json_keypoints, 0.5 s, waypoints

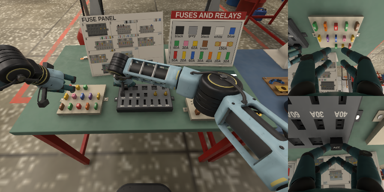R 596 96 64, 49 5 -87, -4 100 4, 21, tips 19 -17 130, 19 20 131, -19 5 126, -19 -5 126. L 481 309 159, 50 0 -87, -1 100 0, 23, tips 19 20 131, 19 -19 131, -19 -19 131, -19 20 131. Base. Head 0 52. Camera 131 2 540, 62 0 -79, 0 -100 0
{"right": {"points": [536.4, 90.5, 168.4, 596.3, 76.0, 63.5, 594.7, 116.9, 64.9], "thumb": [18.8, -17.4, 129.6], "index": [18.6, 19.8, 130.6], "middle": [-18.6, 4.9, 125.8], "ring": [-18.6, -4.9, 125.8]}, "left": {"points": [421.2, 308.4, 262.8, 480.8, 330.3, 158.7, 481.1, 287.0, 158.7], "thumb": [18.6, 20.1, 131.1], "index": [18.6, -19.3, 130.8], "middle": [-18.6, -19.3, 130.8], "ring": [-18.6, 19.9, 131.0]}, "base": [0.0, 0.0, 0.000], "head": [-0.001, 0.899]}

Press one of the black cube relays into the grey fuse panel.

{"right": {"points": [536.3, 90.5, 171.2, 596.3, 66.7, 65.8, 594.1, 126.3, 67.9], "thumb": [18.8, -28.3, 130.2], "index": [18.6, 29.2, 131.1], "middle": [-18.6, 20.8, 129.0], "ring": [-18.6, -21.1, 129.0]}, "left": {"points": [420.7, 308.2, 262.6, 480.3, 330.4, 158.6, 480.7, 286.7, 158.6], "thumb": [18.6, 20.6, 131.0], "index": [18.6, -19.7, 130.9], "middle": [-18.6, -19.7, 130.9], "ring": [-18.6, 19.7, 130.9]}, "base": [0.0, -0.1, 0.000]}
